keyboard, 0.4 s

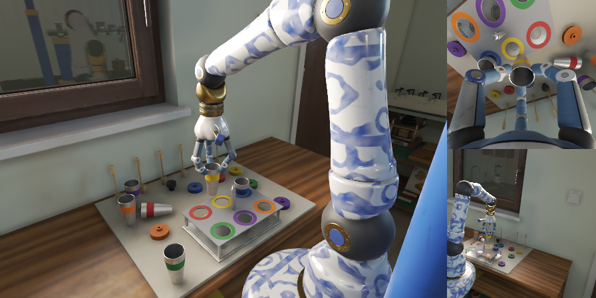R -31 352 652, -1 100 0, -96 -1 28, 37, tips 0 -26 146, 23 13 146, -22 13 146. Base. Camera 522, 0 42 91, 100 0 0

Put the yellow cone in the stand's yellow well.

> d24 f9 s10 q2 x15
